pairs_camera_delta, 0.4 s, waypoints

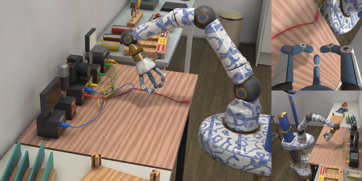R 93 -7 1967, 48 86 19, 4 20 -98, 22, tips 0 -19 133, 17 9 132, -17 10 133. Base. Camera 989, 3 -88 -47

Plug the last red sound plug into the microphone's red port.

position x=+47 y=+1 z=+8 rotation rx=+1.6 ry=-23.0 rz=-10.7 grip=+1 thumb thumb_x=+0 thumb_y=-1 thumb_z=+0 index index_x=+0 index_y=+0 index_z=+0 middle middle_x=+0 middle_y=+0 middle_z=+0 | base forward=+0 left=+0 turn_left=+0.0
